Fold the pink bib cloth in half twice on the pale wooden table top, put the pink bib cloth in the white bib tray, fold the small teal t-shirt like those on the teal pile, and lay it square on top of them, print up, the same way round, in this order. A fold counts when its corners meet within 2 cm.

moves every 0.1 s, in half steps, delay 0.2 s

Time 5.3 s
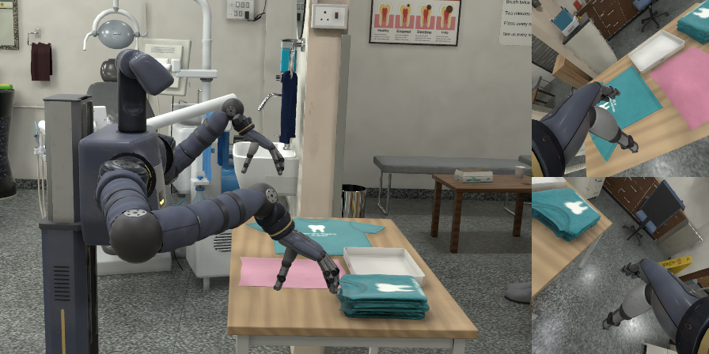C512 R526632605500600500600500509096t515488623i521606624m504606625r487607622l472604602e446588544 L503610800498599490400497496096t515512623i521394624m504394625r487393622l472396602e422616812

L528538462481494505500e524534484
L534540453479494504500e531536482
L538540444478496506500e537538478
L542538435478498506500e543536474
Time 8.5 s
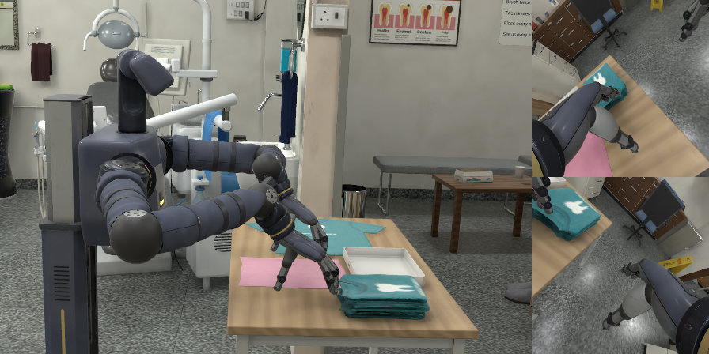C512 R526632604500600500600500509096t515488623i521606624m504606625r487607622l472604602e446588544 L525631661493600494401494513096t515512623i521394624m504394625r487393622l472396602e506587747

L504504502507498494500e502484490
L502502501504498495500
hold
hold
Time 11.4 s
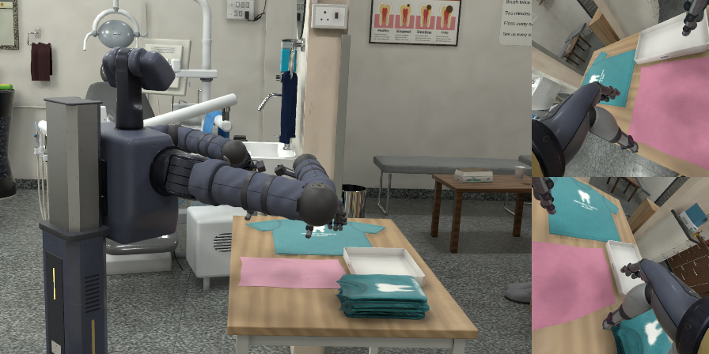C512 R541632722500600500558500582096t515488623i521606624m504606625r487607622l472604602e537588626 L499632759500600499427500432096t515512623i521394624m504394625r487393622l472396602e418583799

B500500580
B500500578
B500500575
B500500572
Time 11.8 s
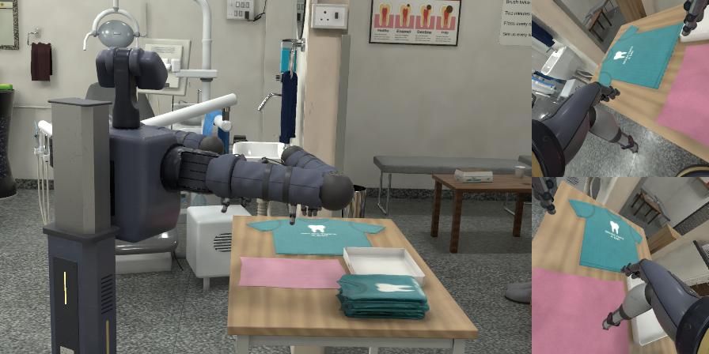C512 R526632754500600500536500593096t515488623i521606624m504606625r487607622l472604602e546588659 L476632779500600499446500416096t515512623i521394624m504394625r487393622l472396602e388583798

B500500569
R501500498 B500500565
B500500561
L501500498 B500500556
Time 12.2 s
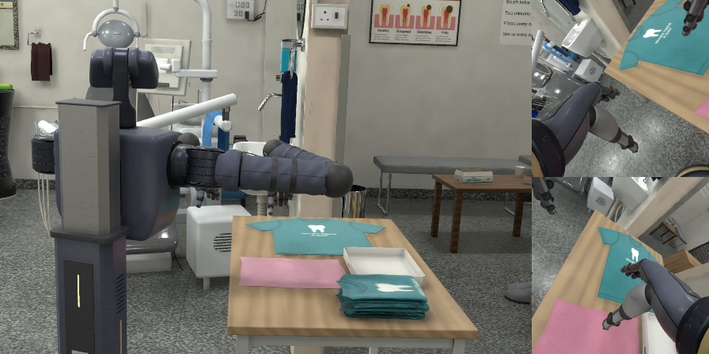C512 R507632779500600500514500599096t515488623i521606624m504606625r487607622l472604602e547588690 L453632792500600500465500406096t515512623i521394624m504394625r487393622l472396602e363583791

B500500551
B500500545
B500500539
B500500533
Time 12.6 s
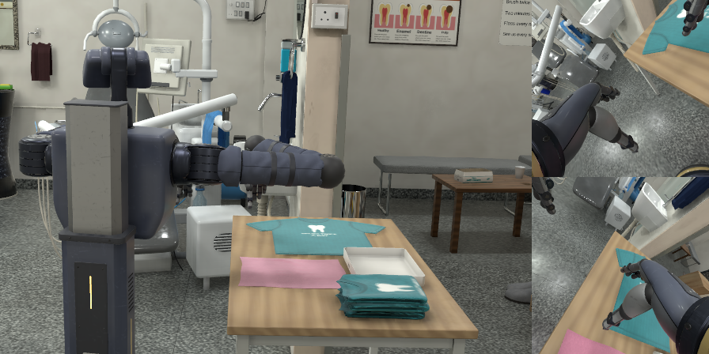C512 R489632794500600500498500600096t515488623i521606624m504606625r487607622l472604602e544588712 L433632798500600500482500402096t515512623i521394624m504394625r487393622l472396602e346583783

R503500499 B500500527
L503498499 B500500521
B500500514
L502500501 B500500508
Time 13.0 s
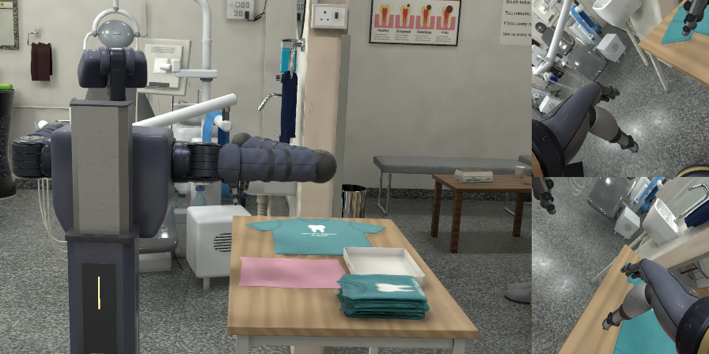C512 R478632801500600500488500599096t515488623i521606624m504606625r487607622l472604602e541588724 L422632800500600500491500400096t515512623i521394624m504394625r487393622l472396602e337583778

B502500503
R501500498 B508500500
B517500499
B527500499
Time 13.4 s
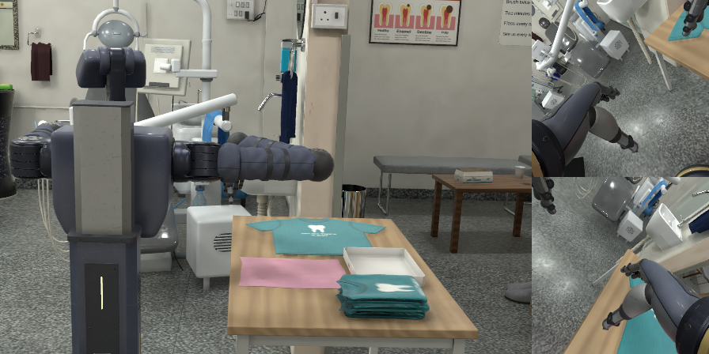C512 R475632803500600500486500599096t515488623i521606624m504606625r487607622l472604602e540588727 L419632801500600500493500400096t515512623i521394624m504394625r487393622l472396602e336583778

B536500500
B543500500
B550500500
B557500500
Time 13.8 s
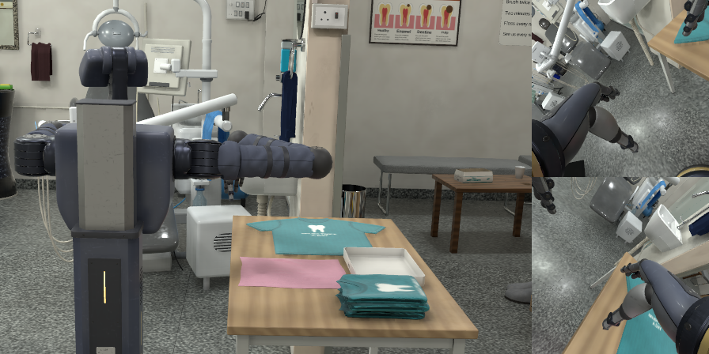C512 R475632816500600500486500599096t515488623i521606624m504606625r487607622l472604602e539588742 L419632814500600500493500400096t515512623i521394624m504394625r487393622l472396602e336583793

B562500500
B565500500
B567500500
R500498500 B567500500
